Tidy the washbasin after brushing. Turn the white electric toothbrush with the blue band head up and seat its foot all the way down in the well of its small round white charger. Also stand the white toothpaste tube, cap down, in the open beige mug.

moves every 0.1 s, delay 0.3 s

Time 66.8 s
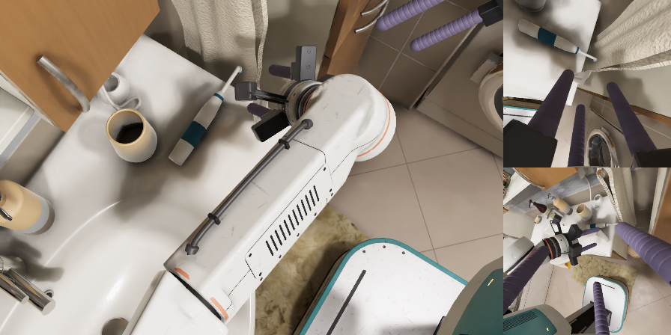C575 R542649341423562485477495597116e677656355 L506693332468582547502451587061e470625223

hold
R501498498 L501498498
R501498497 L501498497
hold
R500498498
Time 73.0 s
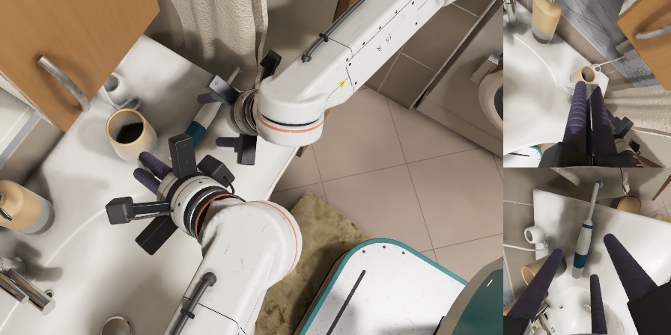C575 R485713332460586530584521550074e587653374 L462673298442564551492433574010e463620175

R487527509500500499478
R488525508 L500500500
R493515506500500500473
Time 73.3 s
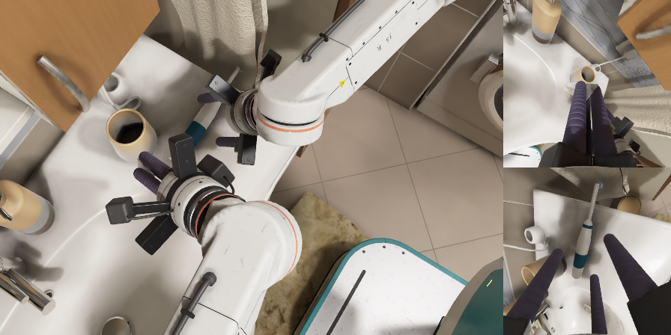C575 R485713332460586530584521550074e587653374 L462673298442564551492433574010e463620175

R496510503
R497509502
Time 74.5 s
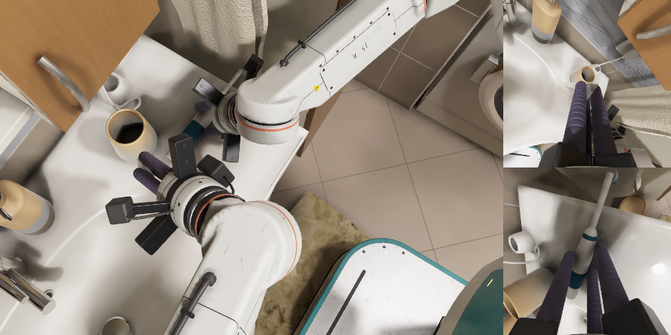C575 R479725336460587530584521550038e584659373 L461673298442564551492433574010e463620175

R498472502509494501500e496485499
R498476502511493501500
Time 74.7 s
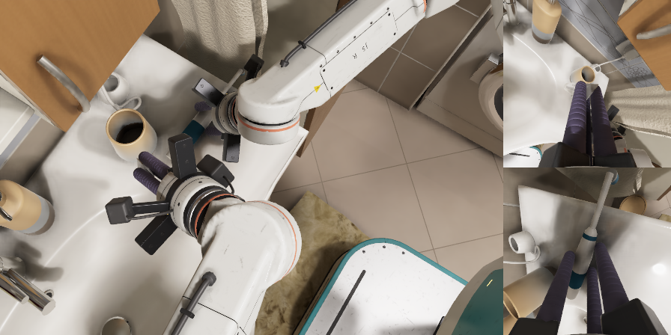C575 R479725336460587530584521550038e584659373 L461673298442564551492433574010e463621175

R498480502511493501500
R498483501510494501500
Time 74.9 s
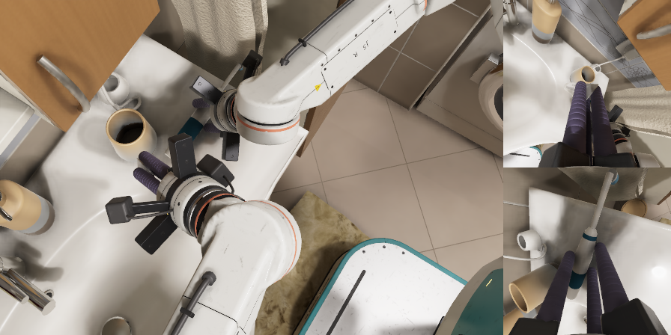C575 R478720337460585533583519553038e583657373 L461673298442564551492433574010e463621175

R499488500507496501500
R500492500504498500500
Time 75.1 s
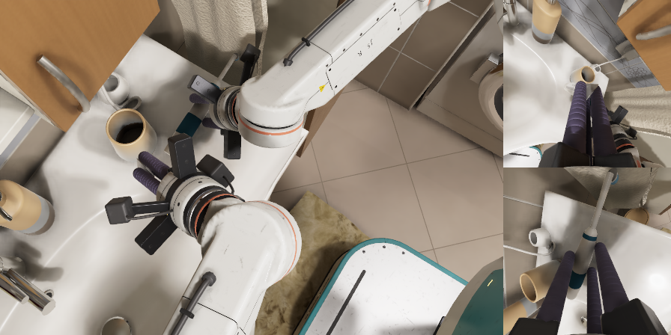C575 R478715337457582538580514559038e582653373 L461672298442564551492433574010e463620175

R500495500502499501500
hold
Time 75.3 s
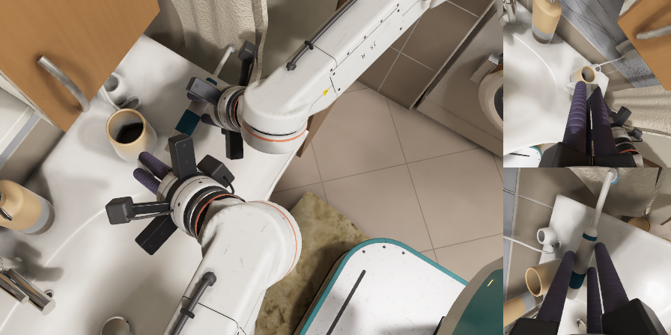C575 R477711338455579542576510564038e582650372 L461673298442564551492433574010e463620175

hold
hold
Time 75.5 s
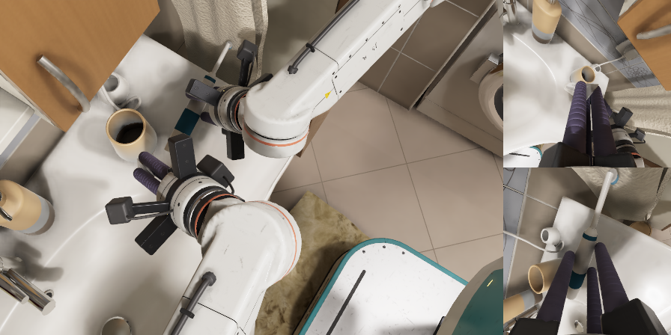C575 R477710338454577544575508565038e581648372 L461673298442564551492433574010e463620175

R499491503507497501500
R497483506515493502500
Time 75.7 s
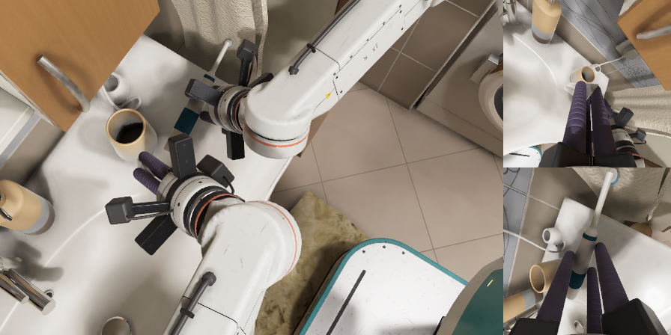C575 R477709338453577544575508566038e581648372 L461673298442564551492433574010e463620175

R496480507517492502500
R496481507517493502500
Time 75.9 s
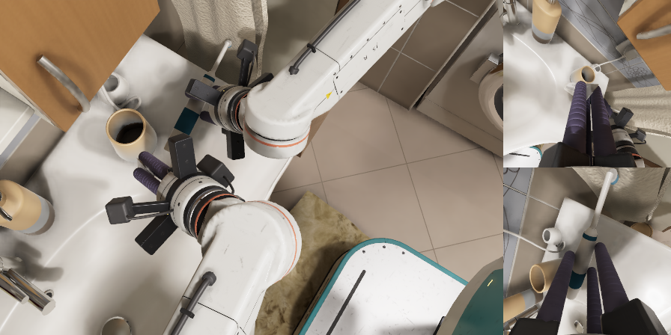C575 R477709338453577544575508566038e581648372 L461673298442564551492433574010e463620175

R496481507517493503500
R496482507517493503500
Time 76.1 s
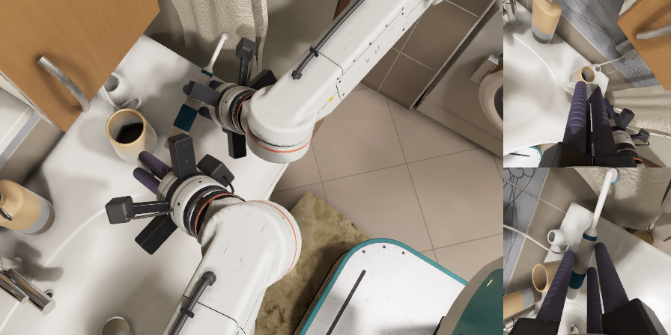C575 R476706339450571550571501570038e581645372 L461673298442564551492433574010e463620175

R496484506517493503500
R496485506517493503500
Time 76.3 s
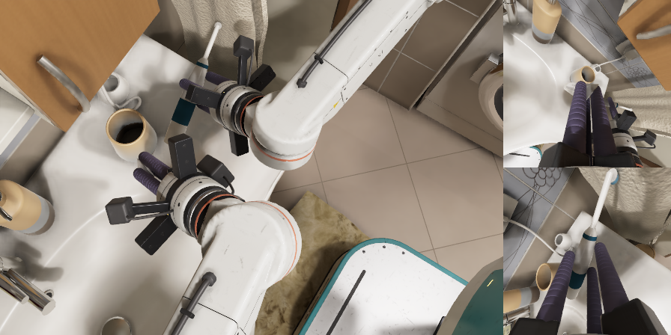C575 R475702341446563555567493574038e580641371 L461673298442564551492433574010e463620175

R496487506518492502500
R496489506518492502500
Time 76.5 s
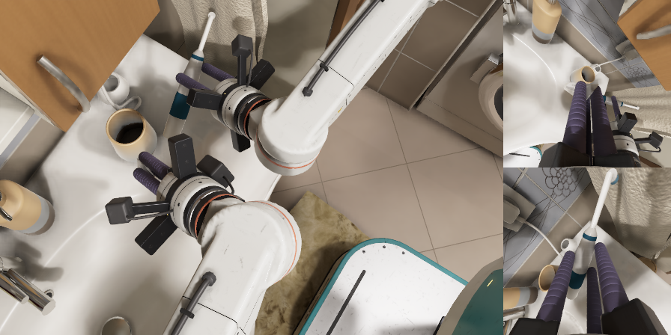C575 R474698343441554560563484576038e579638370 L461673298442564551492433574010e463620175

R496490505517493503500
R496492505516493503500
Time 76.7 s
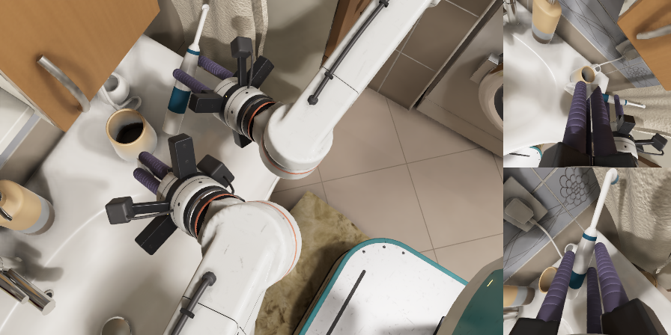C575 R473695344437545563559476577038e579635370 L461673298442564551492433574010e463620175

R496494505517493503500
R496497505517492503500e498503499
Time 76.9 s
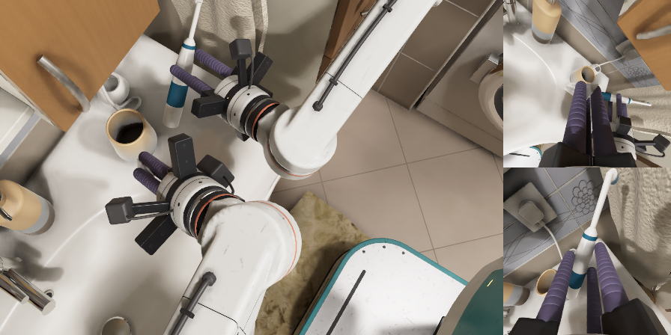C575 R472693346432535565555465576038e579633369 L461673298442564551492433574010e463620175

R496499505517492502500e499505500
R495500505517493502500
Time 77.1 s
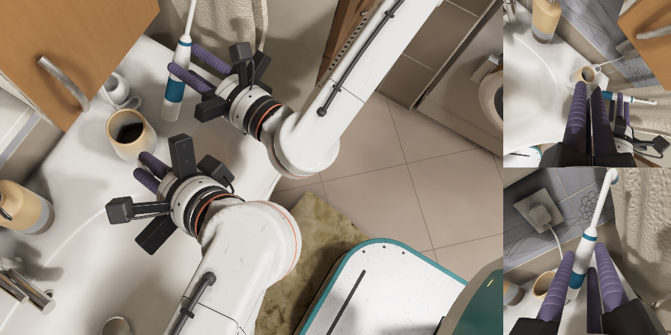C575 R470691347428525565551457574038e578632369 L461673298442564551492433574010e463620175

R488499506517493503500
R480500507516493503500
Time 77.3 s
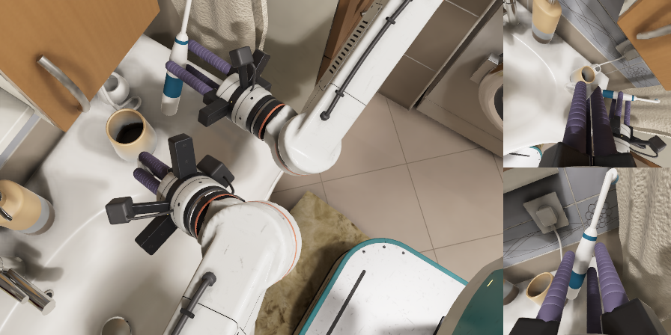C575 R469691348424515563548448571038e578631368 L461673298442564551492433574010e463620175

R472501509511495502500
R467501510506497501500
